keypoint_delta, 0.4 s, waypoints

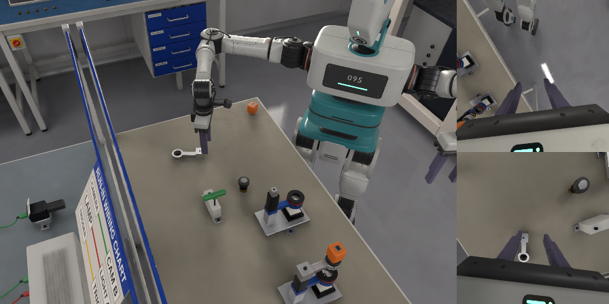R -73 1032 1012, 2 100 -1, -12 0 -99, 58. L 622 845 701, 0 100 0, 100 0 7, 60. Base. Camera 1135, 1 73 69, 100 -1 0

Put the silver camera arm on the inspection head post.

R475515530488500504503502503 L500500500500500500500500500 B500500500
